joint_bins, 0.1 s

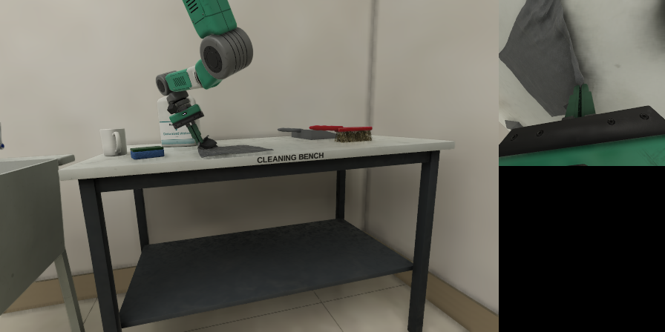R joints 85 27 -112 102 7 -105 37, 345 -72 900, -4 -38 -92, 15 91 -38, 2. Torso joints 381. Base. Camera -604 -50 970, 96 -21 -18, -22 -97 -4

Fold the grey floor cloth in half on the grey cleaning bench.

121 131 125 126 124 129 124 10 128 128 128 128
